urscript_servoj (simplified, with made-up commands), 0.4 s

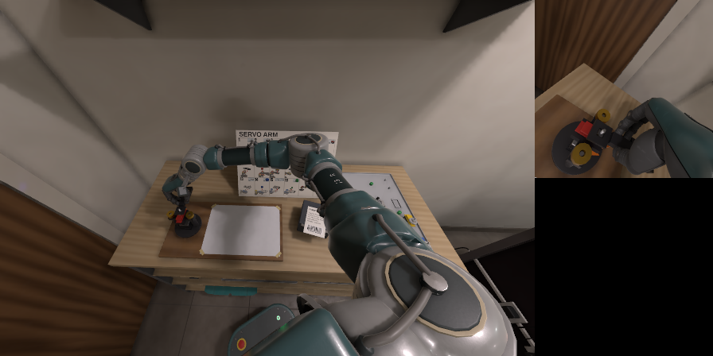R joints 73 25 -90 81 82 -42 -5, 589 63 138, -4 5 -100, 51 86 2, 12, tips 14 32 124, 23 59 126, 6 60 125, -10 43 56, -22 42 51. Torso joints 784. Base. Head -29 50. Camera 122 -40 701, 56 -31 -77, -49 -87 0
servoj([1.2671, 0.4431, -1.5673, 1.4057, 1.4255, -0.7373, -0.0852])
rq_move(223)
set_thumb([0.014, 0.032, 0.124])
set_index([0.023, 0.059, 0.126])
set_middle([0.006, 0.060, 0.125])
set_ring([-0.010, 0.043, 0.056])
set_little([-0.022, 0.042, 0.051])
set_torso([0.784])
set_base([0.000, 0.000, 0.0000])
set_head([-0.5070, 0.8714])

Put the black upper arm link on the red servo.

servoj([1.2657, 0.4416, -1.5648, 1.3983, 1.4291, -0.7385, -0.0940])
rq_move(255)
set_thumb([0.017, 0.061, 0.112])
set_index([0.020, 0.042, 0.119])
set_middle([0.005, 0.048, 0.119])
set_little([-0.021, 0.042, 0.051])
set_head([-0.5058, 0.8721])
